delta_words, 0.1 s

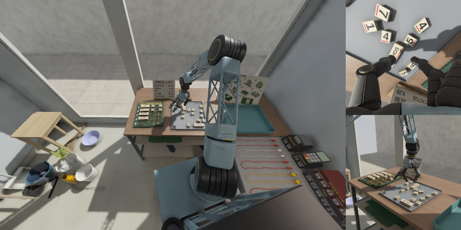R 94 832 790, -3 100 -2, -84 -4 -54, 39, tips 0 -32 176, 30 125 157, 0 30 178, -30 124 157. Camera 908, 0 78 62, 100 0 0

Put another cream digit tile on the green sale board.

R right 63 near 6 ccw 6 close 1t500500500i500500500m500500500r500500500
